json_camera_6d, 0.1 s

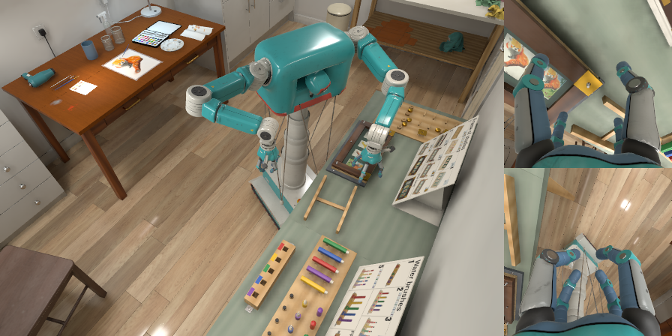R 67 -5 1417, 3 64 77, -57 -62 54, 36, tips 0 -24 123, 25 0 123, 0 25 123, -25 0 123. L 504 5 1490, 5 65 76, 83 40 -40, 106, tips 0 60 127, 74 0 122, 0 -60 126, -74 0 122. Base. Camera 1246, -4 -64 -77
{"right": {"position": [0.067, -0.005, 1.417], "rotation": [-0.823, 0.453, -0.343, -0.567, -0.619, 0.543], "gripper": 0.036, "thumb": [0.000, -0.024, 0.123], "index": [0.025, 0.000, 0.123], "middle": [0.000, 0.025, 0.123], "ring": [-0.025, 0.000, 0.123]}, "left": {"position": [0.504, 0.005, 1.490], "rotation": [0.559, -0.649, 0.515, 0.827, 0.398, -0.397], "gripper": 0.106, "thumb": [0.000, 0.060, 0.127], "index": [0.074, 0.000, 0.122], "middle": [0.000, -0.060, 0.126], "ring": [-0.074, 0.000, 0.122]}, "base": [0.000, 0.000, 0.000]}

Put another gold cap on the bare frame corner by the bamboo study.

{"right": {"position": [0.067, -0.005, 1.417], "rotation": [-0.823, 0.453, -0.343, -0.567, -0.619, 0.543], "gripper": 0.036, "thumb": [0.000, -0.024, 0.122], "index": [0.025, 0.000, 0.123], "middle": [0.000, 0.025, 0.123], "ring": [-0.025, 0.000, 0.123]}, "left": {"position": [0.504, 0.006, 1.490], "rotation": [0.559, -0.649, 0.515, 0.827, 0.398, -0.397], "gripper": 0.126, "thumb": [0.000, 0.073, 0.123], "index": [0.095, 0.000, 0.109], "middle": [0.000, -0.073, 0.123], "ring": [-0.091, 0.000, 0.113]}, "base": [0.000, 0.000, 0.000]}
